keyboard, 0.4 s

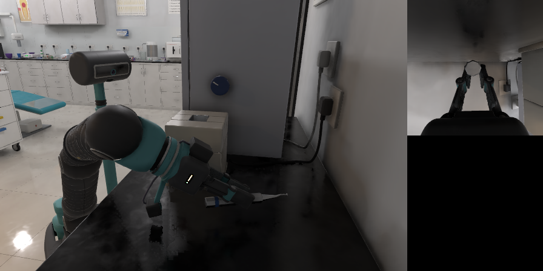R 67 250 385, 84 53 13, -15 0 99, 17. Camera 1242, 0 35 94, 100 -1 0

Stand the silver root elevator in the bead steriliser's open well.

> a11 r13 s3 k10 q4 l2 x16
